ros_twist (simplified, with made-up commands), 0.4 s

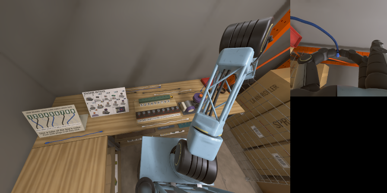R 807 -534 524, 94 -33 -9, 9 -3 100, 6, tips 0 -18 158, 30 106 172, 0 11 160, -30 95 176. Base. Head 3 53. Camera 14 207 1005, 60 3 -80, 5 -100 0

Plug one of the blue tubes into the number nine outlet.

twist: {linear: {x: 0.001, y: -0.001, z: -0.001}, angular: {x: 0.00, y: 0.00, z: 0.00}}
gripper: {position: 0.000}
thumb: {thumb_x: 0.000, thumb_y: 0.000, thumb_z: 0.000}
index: {index_x: 0.000, index_y: 0.000, index_z: 0.000}
middle: {middle_x: 0.000, middle_y: 0.000, middle_z: 0.000}
ring: {ring_x: 0.000, ring_y: 0.000, ring_z: 0.000}
cmd_vel: {linear: {x: 0.000, y: 0.000}, angular: {z: 0.000}}
head: {pan: 0.00, tilt: 0.00}
